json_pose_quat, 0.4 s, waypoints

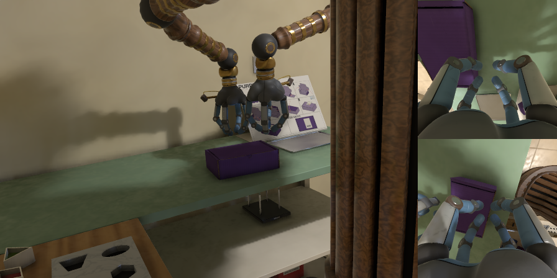R 584 -9 1007, 14 -5 -99, -85 51 -15, 29, tips 0 -26 176, 23 0 175, 0 23 175, -23 0 175. L 770 53 969, -4 0 -100, 69 72 -3, 40, tips 0 30 177, 28 0 176, 0 -29 176, -29 0 176. Base. Camera -524 498 1299, 94 -25 -25, -28 -96 -9
{"right": {"position": [0.584, -0.009, 1.007], "rotation": [0.051, -0.490, 0.868, -0.057], "gripper": 0.029, "thumb": [0.000, -0.026, 0.176], "index": [0.023, 0.000, 0.175], "middle": [0.000, 0.023, 0.175], "ring": [-0.023, 0.000, 0.175]}, "left": {"position": [0.770, 0.053, 0.969], "rotation": [0.021, -0.373, -0.927, 0.006], "gripper": 0.040, "thumb": [0.000, 0.030, 0.177], "index": [0.028, 0.000, 0.176], "middle": [0.000, -0.029, 0.176], "ring": [-0.029, 0.000, 0.176]}, "base": [0.000, 0.000, 0.000]}

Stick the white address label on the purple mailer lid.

{"right": {"position": [0.600, -0.105, 0.995], "rotation": [0.090, -0.584, 0.798, -0.124], "gripper": 0.036, "thumb": [0.000, -0.028, 0.178], "index": [0.028, 0.000, 0.179], "middle": [0.000, 0.028, 0.179], "ring": [-0.028, 0.000, 0.179]}, "left": {"position": [0.751, 0.070, 0.982], "rotation": [0.001, -0.374, -0.928, 0.000], "gripper": 0.048, "thumb": [0.000, 0.034, 0.179], "index": [0.033, 0.000, 0.179], "middle": [0.000, -0.034, 0.179], "ring": [-0.033, 0.000, 0.179]}}
